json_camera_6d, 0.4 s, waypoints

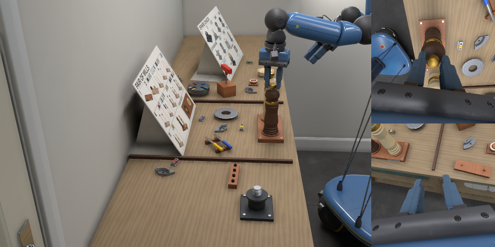R 505 -265 1852, -66 72 20, -21 -43 88, 36. L 299 -134 1567, 4 89 45, -93 -14 35, 28. Base. Camera 1614, -4 -89 -45
{"right": {"position": [0.505, -0.265, 1.852], "rotation": [-0.719, -0.543, -0.434, -0.206, -0.429, 0.879], "gripper": 0.036}, "left": {"position": [0.299, -0.134, 1.567], "rotation": [-0.371, 0.430, -0.823, -0.928, -0.138, 0.346], "gripper": 0.028}, "base": [0.000, 0.000, 0.000]}

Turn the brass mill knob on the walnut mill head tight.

{"right": {"position": [0.505, -0.265, 1.852], "rotation": [-0.719, -0.543, -0.434, -0.206, -0.429, 0.879], "gripper": 0.036}, "left": {"position": [0.299, -0.134, 1.568], "rotation": [0.557, 0.355, -0.751, -0.830, 0.274, -0.486], "gripper": 0.028}, "base": [0.000, 0.000, 0.000]}
